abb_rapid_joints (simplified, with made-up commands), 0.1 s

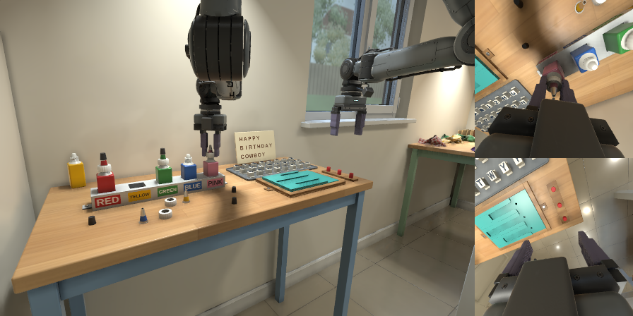R joints -38 -1 2 131 -2 -94 0, 219 -249 180, 0 0 -100, 0 -100 0, 94. L joints -20 6 -18 110 50 -90 122, 287 224 113, -1 0 -100, 46 89 0, 30. Torso joints 691. Base. Camera -459 378 269, 93 -31 -22, -31 -95 2
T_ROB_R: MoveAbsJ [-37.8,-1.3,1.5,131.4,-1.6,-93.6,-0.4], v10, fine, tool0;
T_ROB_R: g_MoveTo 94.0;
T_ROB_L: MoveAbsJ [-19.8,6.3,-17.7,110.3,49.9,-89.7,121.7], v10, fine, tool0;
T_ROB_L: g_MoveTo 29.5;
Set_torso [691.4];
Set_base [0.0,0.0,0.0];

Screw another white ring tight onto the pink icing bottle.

T_ROB_R: MoveAbsJ [-37.8,-1.3,1.5,131.5,-1.6,-93.7,-0.4], v10, fine, tool0;
T_ROB_L: MoveAbsJ [-21.9,5.1,-14.6,111.4,37.7,-88.7,103.0], v150, fine, tool0;
T_ROB_L: g_MoveTo 22.6;
